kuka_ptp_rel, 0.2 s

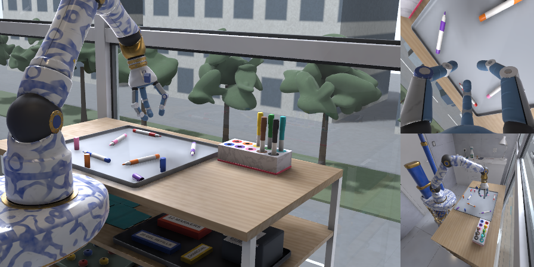R joints -26 34 7 83 -23 65 -82, 543 213 897, 15 -24 -96, -54 79 -28, 43, tips 0 -29 147, 26 14 146, -26 14 146. Torso joints 428. Base. Camera -383 -937 1222, 68 69 -25, 71 -70 2

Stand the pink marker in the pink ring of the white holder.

PTP_REL {A1 -0.11, A2 0.34, A3 3.39, A4 2.26, A5 5.86, A6 -4.89, A7 2.91}
GRIP(42.4)
